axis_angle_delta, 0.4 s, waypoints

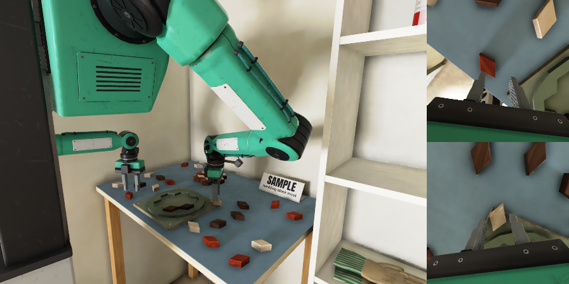R 450 69 51, 0 0 -100, -74 -67 -1, 42. L 207 340 53, 0 -1 -100, 67 -74 1, 42. Camera -94 -607 452, 60 77 -21, 79 -62 0

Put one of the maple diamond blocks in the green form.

right position: -0.1 0.1 -1.0; rotation: -0.71 -0.17 -0.68 0.3
left position: 0.0 0.0 0.0
